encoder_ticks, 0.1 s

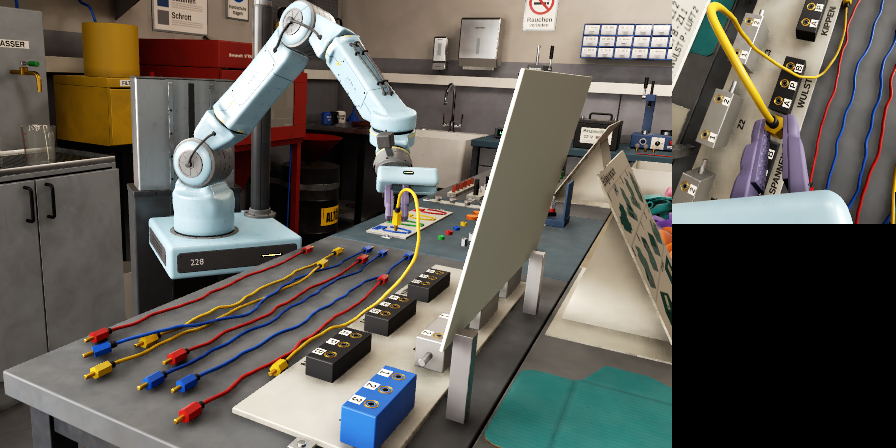R joints -44 36 -24 98 -61 34 -91, 651 179 168, 65 -33 -69, -46 -89 0, 13. Torso joints 521. Camera 1506 -349 393, -87 43 -24, 43 90 4
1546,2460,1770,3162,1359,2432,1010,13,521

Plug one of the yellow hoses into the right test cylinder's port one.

1479,2571,1614,3123,1215,2296,1252,0,521
